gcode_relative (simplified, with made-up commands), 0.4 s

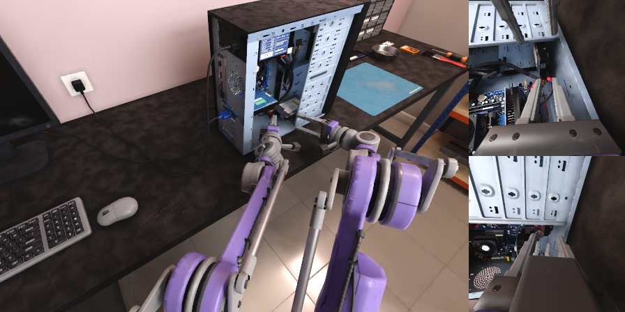R 453 -621 924, 97 14 -21, -20 -3 -98, 44. L 519 -551 916, 69 -69 -22, -15 15 -98, 22. Camera 28 -44 1474, 56 -38 -74, -56 -83 0

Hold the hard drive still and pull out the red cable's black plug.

T1 G91 G1 X22.5 Y3.2 Z-5.5 A-0.4 B0.2 C-0.5 S44.0
T2 G91 G1 X9.3 Y-10.2 Z-4.6
